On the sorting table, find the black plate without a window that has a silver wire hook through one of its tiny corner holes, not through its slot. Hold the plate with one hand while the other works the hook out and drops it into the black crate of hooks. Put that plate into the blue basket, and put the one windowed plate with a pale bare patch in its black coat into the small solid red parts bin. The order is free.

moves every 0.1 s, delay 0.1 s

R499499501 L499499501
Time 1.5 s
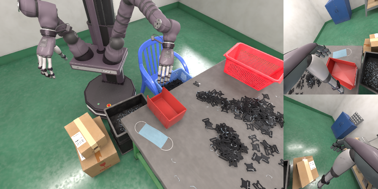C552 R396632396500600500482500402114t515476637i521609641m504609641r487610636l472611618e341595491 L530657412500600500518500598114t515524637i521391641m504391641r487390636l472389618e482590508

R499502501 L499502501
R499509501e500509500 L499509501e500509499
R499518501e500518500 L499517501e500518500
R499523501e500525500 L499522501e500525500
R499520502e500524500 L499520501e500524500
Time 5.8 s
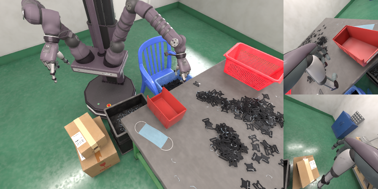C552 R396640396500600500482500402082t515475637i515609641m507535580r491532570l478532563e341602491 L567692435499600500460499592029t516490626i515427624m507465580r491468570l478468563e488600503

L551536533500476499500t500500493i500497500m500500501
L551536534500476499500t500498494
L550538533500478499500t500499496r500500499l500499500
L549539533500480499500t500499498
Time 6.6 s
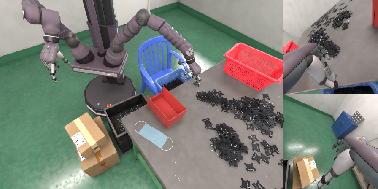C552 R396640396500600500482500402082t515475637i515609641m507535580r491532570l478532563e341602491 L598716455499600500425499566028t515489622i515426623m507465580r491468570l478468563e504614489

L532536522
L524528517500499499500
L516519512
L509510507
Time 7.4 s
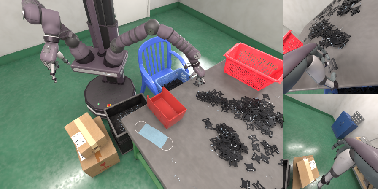C552 R396640396500600500482500402082t515475637i515609641m507535580r491532570l478532563e341602491 L611731464500600501423499563028t515489622i515426623m507465580r491468570l478468563e517627488

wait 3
L499498501
hold
hold
L499499501
L501500501
L502502501
L504503501
L504504501
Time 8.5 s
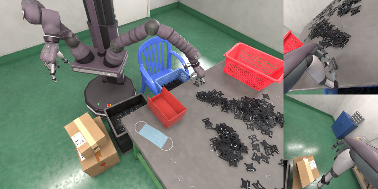C552 R396640396500600500482500402082t515475637i515609641m507535580r491532570l478532563e341602491 L611732464500600501423499563028t515489622i515426623m507465580r491468570l478468563e517627488

L504503501499499500500
L504503501
L504503501
L504504501
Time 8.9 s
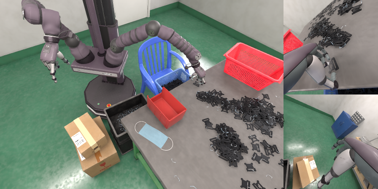C552 R396640396500600500482500402082t515475637i515609641m507535580r491532570l478532563e341602491 L613733464500600500422499563028t515489622i515426623m507465580r491468570l478468563e519629487

L503504501
L503504501
L503504501500500500500
L504504501
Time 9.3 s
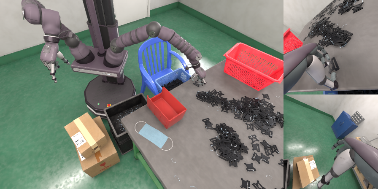C552 R396640396500600500482500402082t515475637i515609641m507535580r491532570l478532563e341602491 L614735464499600500422499563028t515489622i515426623m507465580r491468570l478468563e520631487

L504505501
L504505501
L504506501
L504505501
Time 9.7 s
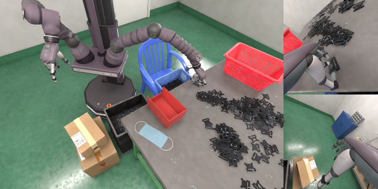C552 R396640396500600500482500402082t515475637i515609641m507535580r491532570l478532563e341602491 L616736464499600500422499563028t515489622i515426623m507465580r491468570l478468563e521633487

L504505501
L499499501
hold
hold
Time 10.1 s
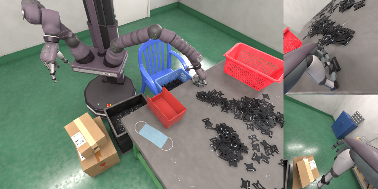C552 R396640396500600500482500402082t515475637i515609641m507535580r491532570l478532563e341602491 L617737464499600500422499563029t516490622i515426623m507465580r491468570l478468563e522634487

hold
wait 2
Lt500499500i500501500
Lt500495500i500505500
hold
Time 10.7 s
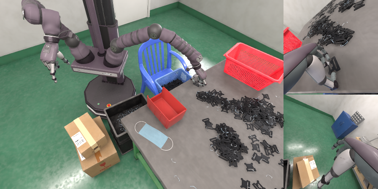C552 R396640396500600500482500402082t515475637i515609641m507535580r491532570l478532563e341602491 L616737464499600500422499563027t515489622i515427623m507465580r491468570l478468563e522634487

Lt500494500i500505500
Li500505500
Li500505500
Lt501499500i501505500
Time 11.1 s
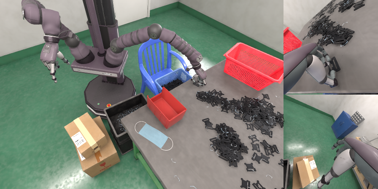C552 R396640396500600500482500402082t515475637i515609641m507535580r491532570l478532563e341602491 L616737464499600500422499563018t515482622i515434623m507465580r491468570l478468563e522634487

Lt500502500i500501500
Lt500499499i500502499m500500498r500500499l500500499
L500500501t500498499i500502498m500500496r500500496l500500497
L500501501t500497499i500504498
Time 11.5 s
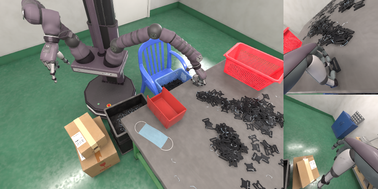C552 R396640396500600500482500402082t515475637i515609641m507535580r491532570l478532563e341602491 L616737464499600500422499563018t515483622i515436622m507465579r491468569l478468562e522634487

Lt500496499i501506498m500500496r500500496l500500497
L499501501t500496499m500500496r500499496l500499497
Lt500495499i501507498m500500496l500499497
Lm500500496r500499497l500499497
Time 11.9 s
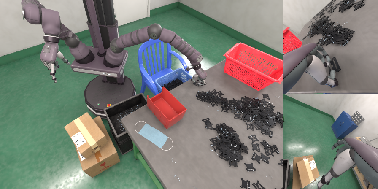C552 R396640396500600500482500402082t515475637i515609641m507535580r491532570l478532563e341602491 L616737464499600500422499563017t515483621i515435622m507465574r491467564l478467558e522634487

Lm500500496r500499497l500499497
hold
Lm500499496r500499497l500499497
hold
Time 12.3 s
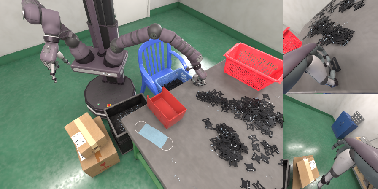C552 R396640396500600500482500402082t515475637i515609641m507535580r491532570l478532563e341602491 L616737464500600500422500563017t515483622i515435622m507465569r491466560l478466555e522634487

Lr500499498l499499498
Lm500498498r500498499l499499499
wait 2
L499496501
L499492501
L499481501
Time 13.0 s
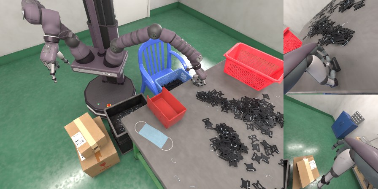C552 R396640396500600500482500402082t515475637i515609641m507535580r491532570l478532563e341602491 L616737464499600500422499563019t515483622i515435623m507462565r491464558l477465552e522634487

L498469499
L488460490501501500500
L477456480501503501500
L464458470502504502500
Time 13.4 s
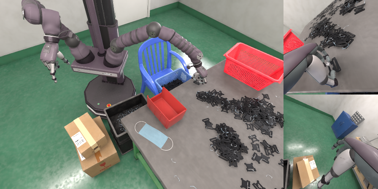C552 R396640396500600500482500402082t515475637i515609641m507535580r491532570l478532563e341602491 L616730463499600500422499563019t515483622i515435623m507462565r491464558l477465552e519630487

L456463463502505502500
L451467459502505502500
L449469457502506502500
L449470456502506502500
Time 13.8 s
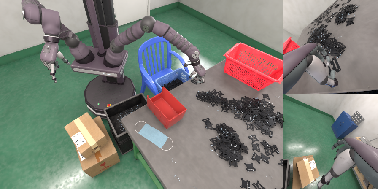C552 R396640396500600500482500402082t515475637i515609641m507535580r491532570l478532563e341602491 L604719453498600502425497566019t515483622i515435623m507462565r491464558l477465552e509619485

L448471456502506503500
L448471456503506503500
L448471456503506502500
L448470456503506502500
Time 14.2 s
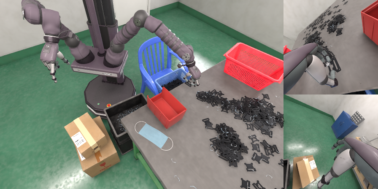C552 R396640396500600500482500402082t515475637i515609641m507535580r491532570l478532563e341602491 L588710439495600505430493571019t515483622i515435623m507462565r491464558l477465552e498611484

L448471456502505502500
L448472456502505502500
L447474455502505502500
L446477454502506502500
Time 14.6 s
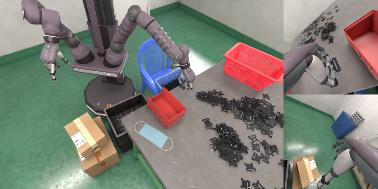C552 R396640396500600500482500402082t515475637i515609641m507535580r491532570l478532563e341602491 L572701425494600508434490574019t515483622i515435623m507462565r491464558l477465552e490605486

L445480453502505502500
L444485453502505502500
L444491453502505502500
L446502455502505502500
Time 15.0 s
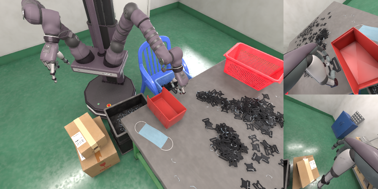C552 R396640396500600500482500402082t515475637i515609641m507535580r491532570l478532563e341602491 L556695411492599510438487578019t515483622i515435623m507462565r491464558l477465552e484603486

L450516458502504502500
L461535468501503501500
L473552478500502501500
L485564489
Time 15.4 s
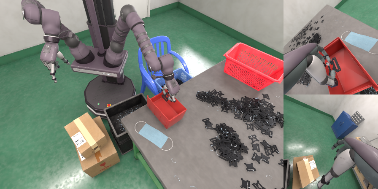C552 R396640396500600500482500402082t515475637i515609641m507535580r491532570l478532563e341602491 L542697398491599513442484580019t515483622i515435623m507462565r491464558l477465552e480604479

L493569496
L497566500
L498560502
L499548502
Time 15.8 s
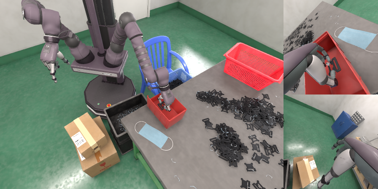C552 R396640396500600500482500402082t515475637i515609641m507535580r491532570l478532563e341602491 L537719394490599513443484581019t515483622i515435623m507462565r491464558l477465552e480610468

L499536502
L499522501
hold
hold
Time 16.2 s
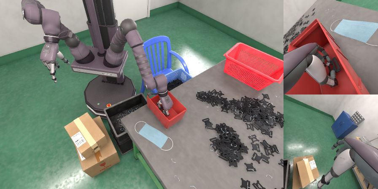C552 R396640396500600500482500402082t515475637i515609641m507535580r491532570l478532563e341602491 L537732394490599513443484581019t515483622i515435623m507462565r491464558l477465552e481615462

hold
hold
hold
Lt500497500i501504499
Lt500501500i500501500
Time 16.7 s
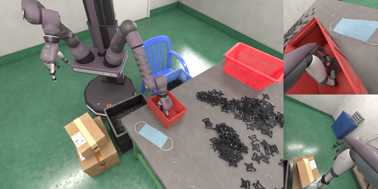C552 R396640396500600500482500402082t515475637i515609641m507535580r491532570l478532563e341602491 L537733394490599513443484581019t515483622i515435623m507462565r491464558l477465552e481615461

Lt500502500i500498500
Lt500504500i500495500
Lt500506500i500491500m500501503r500501503l500501502
Lm500501507r500502506l501502505
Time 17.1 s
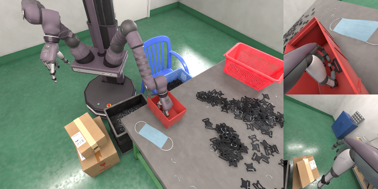C552 R396640396500600500482500402082t515475637i515609641m507535580r491532570l478532563e341602491 L537733394490599513443484581023t515486622i515432623m507462565r491464558l477465552e481615461

Lm500501507r500502506l501502505
Lm500500507r500501507l500501506
Lm500501507r500502506l500501505
Lm500501506r500502505l500501504
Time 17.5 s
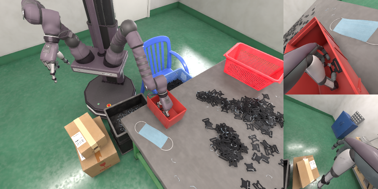C552 R396640396500600500482500402082t515475637i515609641m507535580r491532570l478532563e341602491 L537733394490599513443484581029t515490622i515427623m507463574r491466566l477467559e481615461

Lm500501504l500501503
hold
hold
L500487501m500500501
L500474501
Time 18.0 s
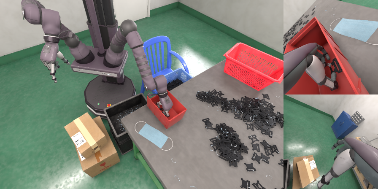C552 R396640396500600500482500402082t515475637i515609641m507535580r491532570l478532563e341602491 L537733394490599513443484581029t515490622i515427623m507465579r491468570l477468563e481615461

L500455501
L499441501
L499432501
L501429501
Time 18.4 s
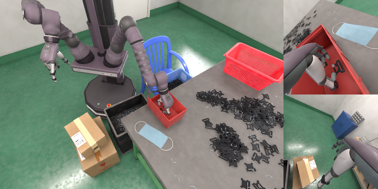C552 R396640396500600500482500402082t515475637i515609641m507535580r491532570l478532563e341602491 L537723394491599513443484581029t515490622i515427623m507465580r491468570l477468563e480611466

L509430500499498500500
L519434499498496500500
L536447498495492501500
L550462497493489502500
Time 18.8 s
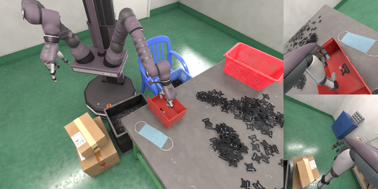C552 R396640396500600500482500402082t515475637i515609641m507535580r491532570l478532563e341602491 L538704394491599512443485580029t515490622i515427623m507465580r491468570l477468563e479605476

L562478496490487502500
L567489495489485502500
L570496495488484502500
L570501494488483502500
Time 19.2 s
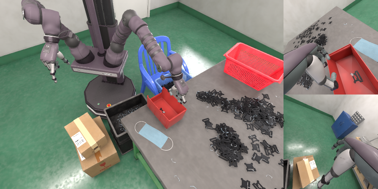C552 R396640396500600500482500402082t515475637i515609641m507535580r491532570l478532563e341602491 L556693392488599502433490573029t515490622i515427623m507465580r491468570l477468563e484608474

L568507492487482502500
L563512489486481503500
L557517487485481503500
L551521486485480502500
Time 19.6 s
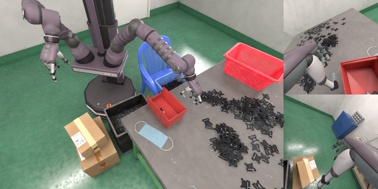C552 R396640396500600500482500402082t515475637i515609641m507535580r491532570l478532563e341602491 L577694388486598487420497560029t515490622i515427623m507465580r491468570l477468563e493618467

L546524485485480502500
L543526484485480502500
L541527483485480502500
L540528483485480502500
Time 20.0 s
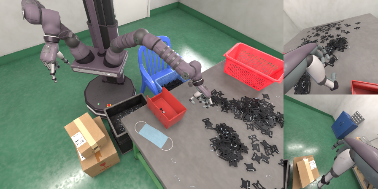C552 R396640396500600500482500402082t515475637i515609641m507535580r491532570l478532563e341602491 L592701382488594469409502542029t515490622i515427623m507465580r491468570l477468563e501630461

L539528483485479502500
L538529482485480502500
L536534481486480503500
L533540480487482502500
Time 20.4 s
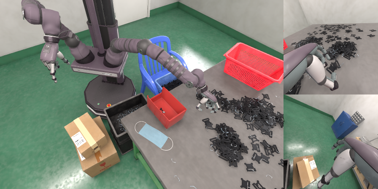C552 R396640396500600500482500402082t515475637i515609641m507535580r491532570l478532563e341602491 L604709377493589455403504524029t515490622i515427623m507465580r491468570l477468563e506644455

L525546481490487502500
L515547483494492501500
L507541487497496500500
L502532491
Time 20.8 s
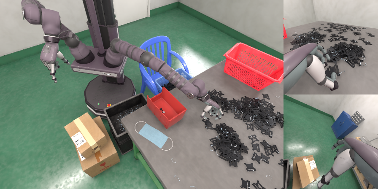C552 R396640396500600500482500402082t515475637i515609641m507535580r491532570l478532563e341602491 L615723369500582443400503505029t515490622i515427623m507465580r491468570l477468563e511664450

L500520495
hold
hold
hold
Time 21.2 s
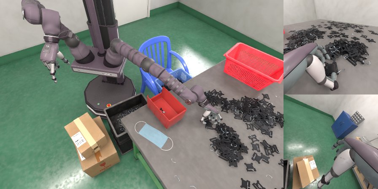C552 R396640396500600500482500402082t515475637i515609641m507535580r491532570l478532563e341602491 L615731367501581442400503504029t515490622i515427623m507465580r491468570l477468563e512674449

hold
hold
L499500501499499500500
L499502501
L499504502499498500500
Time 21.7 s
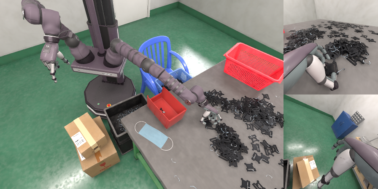C552 R396640396500600500482500402082t515475637i515609641m507535580r491532570l478532563e341602491 L615732367501581442400503503029t515490622i515427623m507465580r491468570l477468563e512674449

L499505502499498500500
L499505502499498500500
L499505502
L499505502
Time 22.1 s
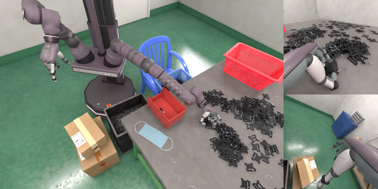C552 R396640396500600500482500402082t515475637i515609641m507535580r491532570l478532563e341602491 L615734367502581441400503501029t515490622i515427623m507465580r491468570l477468563e511675449

L499505502500499500500
L499505501
L499505501
L499504501
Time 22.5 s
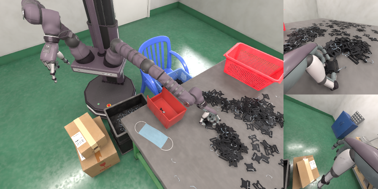C552 R396640396500600500482500402082t515475637i515609641m507535580r491532570l478532563e341602491 L615736367502581441400503500029t515490622i515427623m507465580r491468570l477468563e511676448

L499504502
L499498501
L499498501
Lt498500500
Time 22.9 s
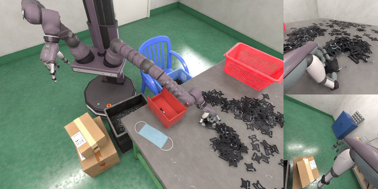C552 R396640396500600500482500402082t515475637i515609641m507535580r491532570l478532563e341602491 L615737367503581441400503500029t516490622i515427623m507465580r491468570l477468563e511677448

hold
hold
hold
Lt499496500i499505500
